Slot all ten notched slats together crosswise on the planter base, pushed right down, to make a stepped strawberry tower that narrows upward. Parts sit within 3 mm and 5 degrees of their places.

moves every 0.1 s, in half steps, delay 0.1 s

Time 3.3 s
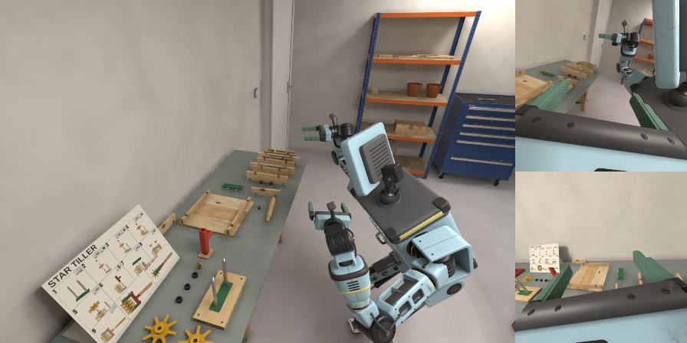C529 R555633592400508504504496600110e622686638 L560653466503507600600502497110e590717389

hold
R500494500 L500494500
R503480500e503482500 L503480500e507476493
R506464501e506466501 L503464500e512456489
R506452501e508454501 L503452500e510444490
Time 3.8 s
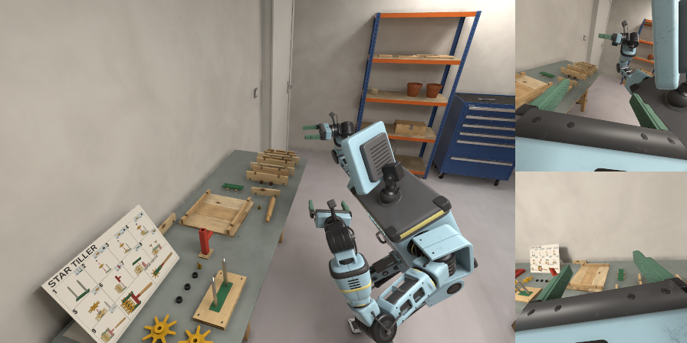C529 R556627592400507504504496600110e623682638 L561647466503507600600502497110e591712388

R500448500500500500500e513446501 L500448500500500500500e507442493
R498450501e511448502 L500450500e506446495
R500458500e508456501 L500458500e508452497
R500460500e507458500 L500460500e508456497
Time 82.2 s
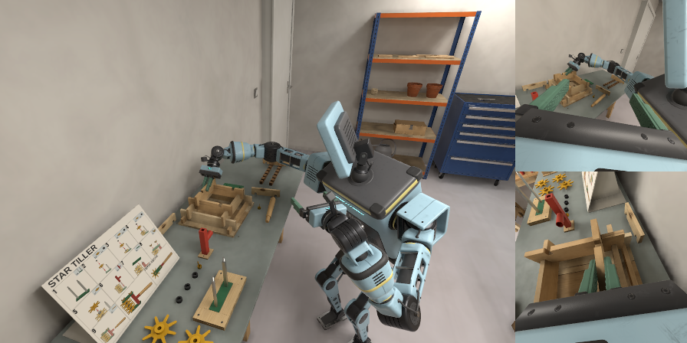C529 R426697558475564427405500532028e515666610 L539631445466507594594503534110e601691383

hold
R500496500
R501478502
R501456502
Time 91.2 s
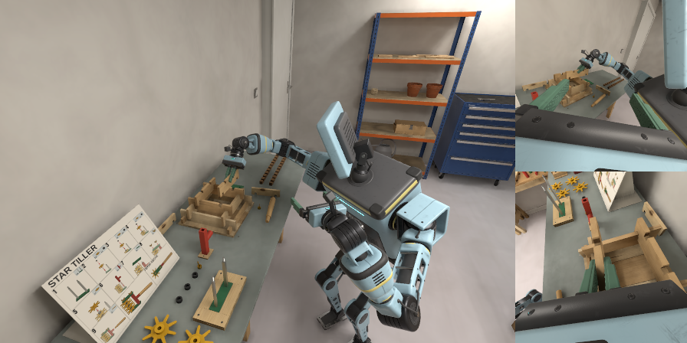C529 R456683550474566429406501535012e533668627 L539631445466507594594503534110e600691383

R493530483498494501500
hold
hold
hold
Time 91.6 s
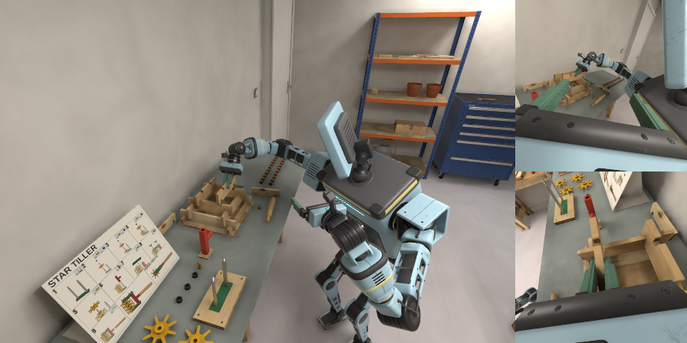C529 R455687548476565428405501533012e531668627 L539631445466507594594503534110e600691383

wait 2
R500508503
R500516503500500503500
R500520503
R501524502
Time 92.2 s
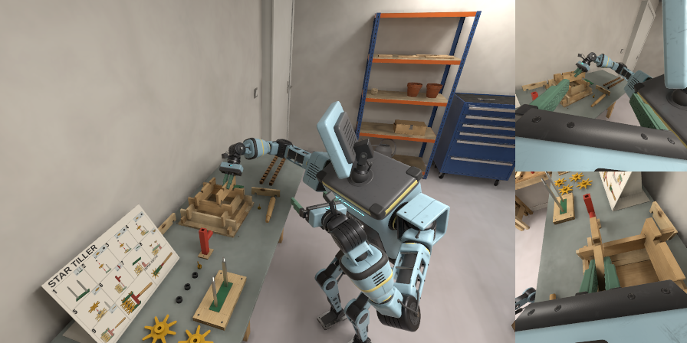C529 R455690548475565428405500533012e532669627 L539631445466507594594503534110e600691383

R500526500
R500528500
R500526500
R500524500
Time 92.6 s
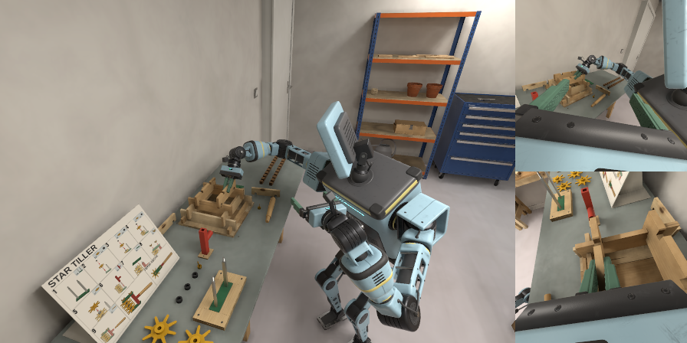C529 R455695548475565428405500533012e533669628 L539631445466507594594503534110e600691383

R500518500
R500514500
R500508500
hold
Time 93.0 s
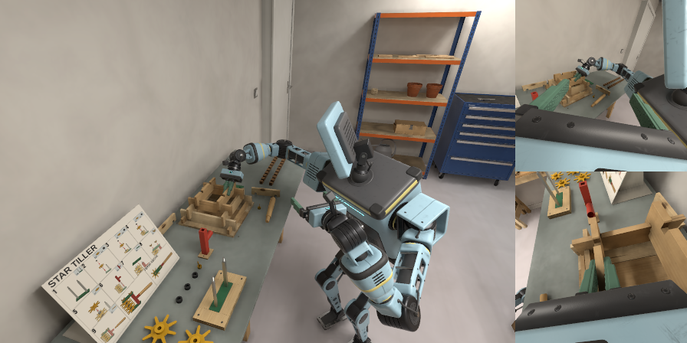C529 R455698548475565428405499532012e533670628 L539631445466507594594503534110e600691383

hold
R500506500499500498530
hold
R500504500
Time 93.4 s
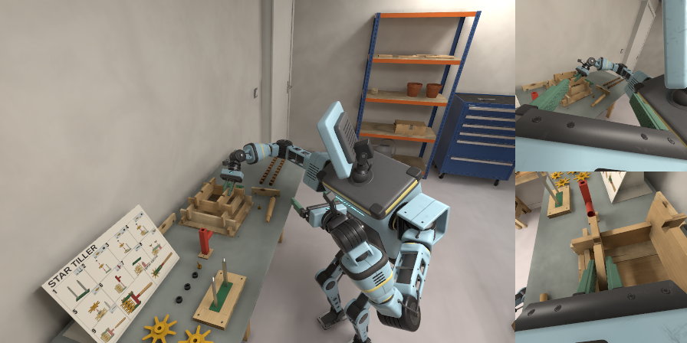C529 R455699548475565428405500532032e533670628 L539631445466507594594503534110e600691383

hold
R500498500
R500480500
R498458501
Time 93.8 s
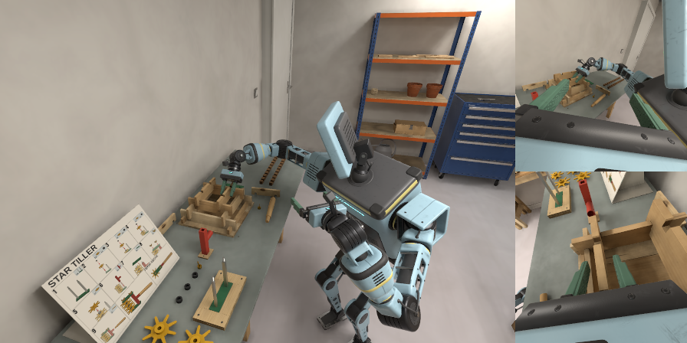C529 R455697548475565428405500532042e533669628 L539631445466507594594503534110e600691383

R502430506
R508412519
R521426549500504500500
R531454581500506500500
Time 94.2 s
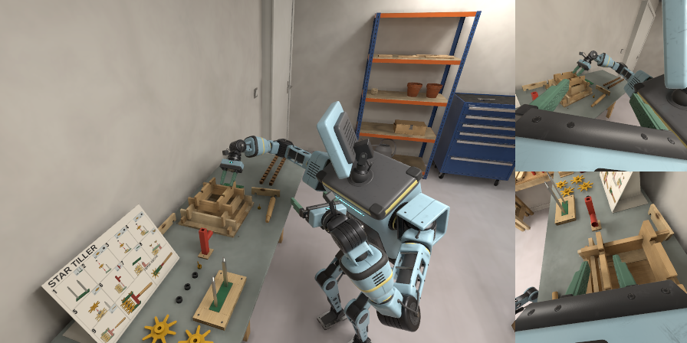C529 R457681553474565428406500534042e535669629 L539631445466507594594503534110e600691383

R537474596500506500500
R540484600500506500500e559522534
R541488598502506499500e560520528
R539490595502506499500e556520523
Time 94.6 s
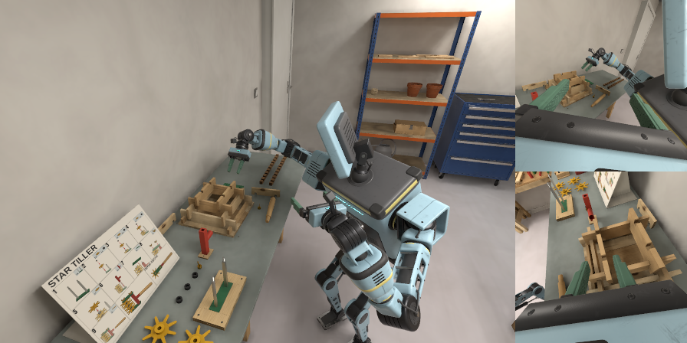C529 R467676578470565430408500539042e547674636 L539631445466507594594503534110e600691383

R529492575500504500500
R521496549500502500500
R509496523500502500500
hold
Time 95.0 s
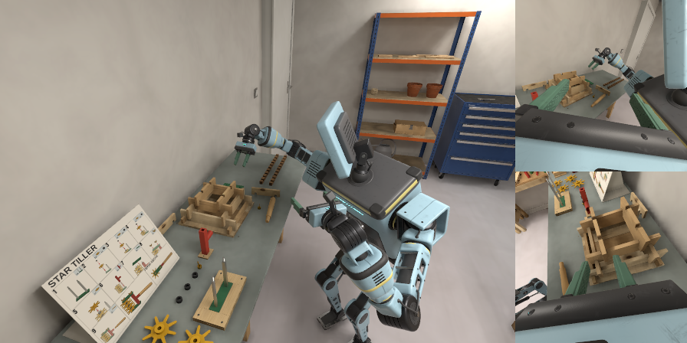C529 R471675587469564430409500541042e554677638 L539631445466507594594503534110e600691383

R500500500
hold
R500500500
R500492500e493502497 L501492502e502490499
R500476500e488500494 L501476502e504474499
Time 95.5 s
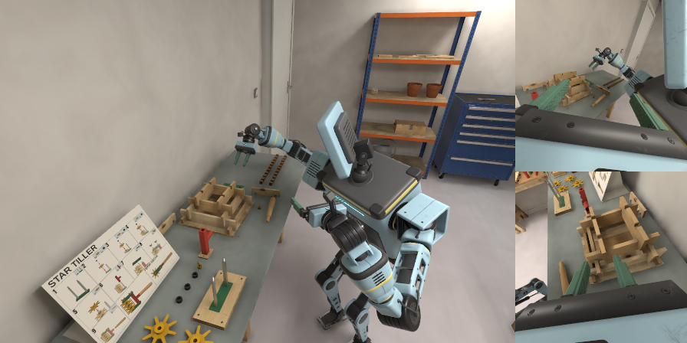C529 R471674587469565430409500541042e553677638 L539629445466507594594503534110e600690383

R501462502e488488494 L503462500e506460501
R501452502e485478493 L503452500498500501500e504450502
R501446502500500500500e485474493 L503446500e502446503
R500448500e489468495 L501448502e504446502
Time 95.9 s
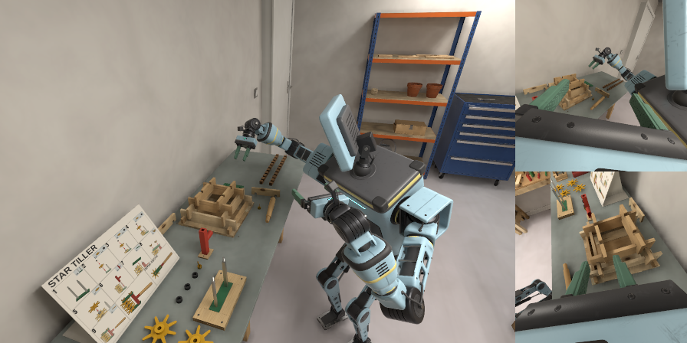C529 R471664587469564430409500541042e550673636 L540619445466507594594504534110e601679383

R500456500e495468496 L500456500e507454503
R501460502501500502500e496468498 L500460500e508458504
R501458502e499466498 L501458502e508456504
R500460500e499466498 L500460500e509456506
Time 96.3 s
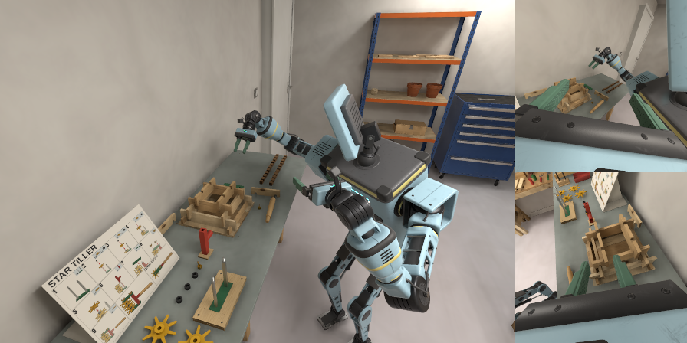C529 R471654587468564430409499541042e549665636 L540609445466507594594503534110e602669384

R500460500e499464498 L500460500e510454507
R500458500e499462498 L500460500e513452508
R498466501e502464499 L497468500e516456508
R498482501500502497500e504472499 L495482496e517468510
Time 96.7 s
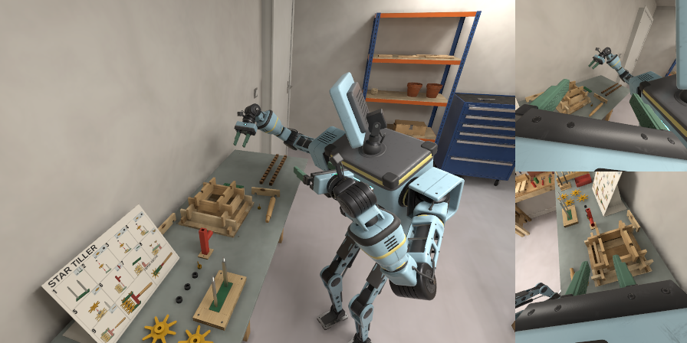C529 R471645587468564430409499541042e548657635 L539600445466507594594504534110e605658386

R497498500e500490497 L494500495502500499500e512488506
R497504500502500499500e498502497 Le503502500
R500504500 L497504500
hold
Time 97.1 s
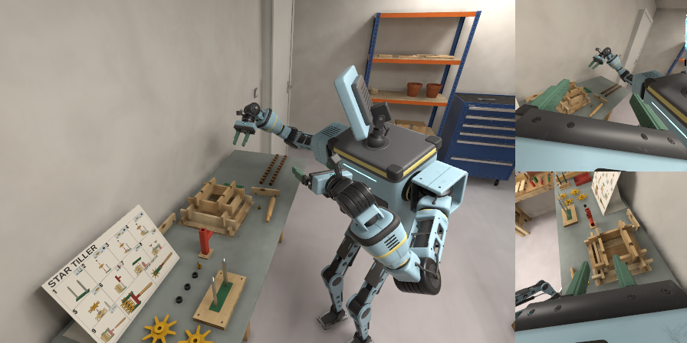C529 R470646587469565431409500541042e548656635 L538602445466507594594502534110e606658386

hold
hold
B503502501
B510505502
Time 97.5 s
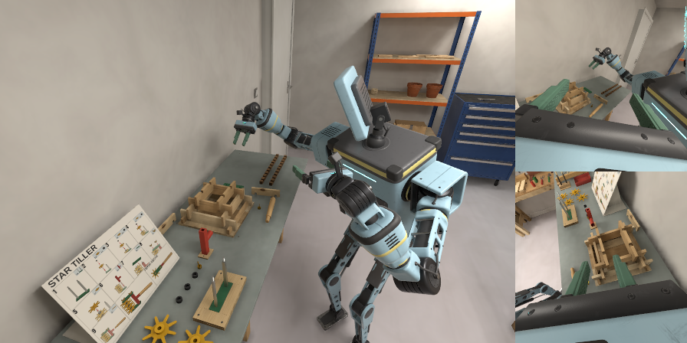C529 R470645586469565431409500541042e548656634 L539601444466507594594503534110e606657386

B519508504
B527511507
B534514509
B540517510
